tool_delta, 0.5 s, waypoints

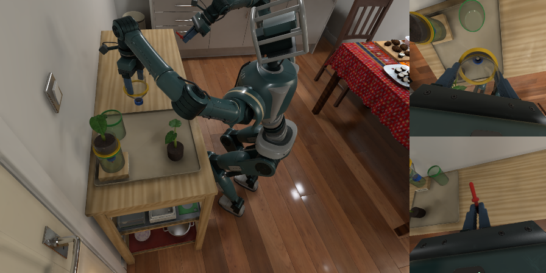R -43 577 1059, -70 69 -18, -26 -1 97, 7. L -210 582 720, 1 100 0, 24 0 97, 79. Base. Camera 870, 6 77 64, 100 -8 0

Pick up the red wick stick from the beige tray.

R500500501500500500493 L500500500500500500498 B500499412
